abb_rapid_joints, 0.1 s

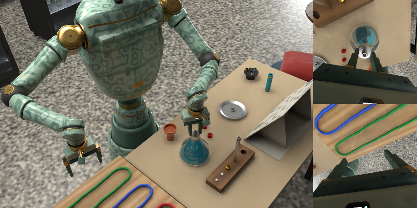R joints 51 68 -59 105 104 -101 64, 415 -390 213, 0 0 -100, 0 -100 0, 110. L joints 51 18 -59 86 91 -124 77, 470 97 166, -1 1 -100, -34 -94 0, 34. Torso joints 387. Base. Camera 1249 -501 1213, -66 35 -67, 52 85 -6
T_ROB_R: MoveAbsJ [50.8,68.2,-58.8,104.7,103.9,-101.0,64.3], vmax, fine, tool0;
T_ROB_R: g_MoveTo 110.0;
T_ROB_L: MoveAbsJ [51.5,17.7,-58.7,86.3,90.7,-123.7,76.6], vmax, fine, tool0;
T_ROB_L: g_MoveTo 33.8;
Set_torso [387.1];
Set_base [0.0,0.0,0.0];

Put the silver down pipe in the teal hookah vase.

T_ROB_L: MoveAbsJ [52.1,17.9,-58.8,86.7,91.9,-124.5,77.6], vmax, fine, tool0;
T_ROB_L: g_MoveTo 33.9;
